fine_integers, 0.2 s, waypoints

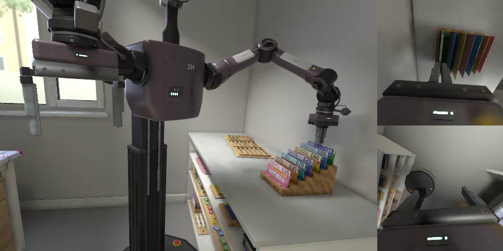R 319 -383 1134, 0 0 -100, 0 -100 0, 110. L 483 538 996, 0 0 -100, -57 -82 0, 7. Base. Camera 664 -463 1198, -71 68 -19, 68 73 4
31872,-38262,113427,-31414,-7,40,11000,48254,53793,99562,-29950,9384,20,652,0,0,0

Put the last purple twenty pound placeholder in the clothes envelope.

31824,-38265,113439,-31409,-7,22,11000,48239,53809,99614,-29996,9510,-14,2000,-58,22,4
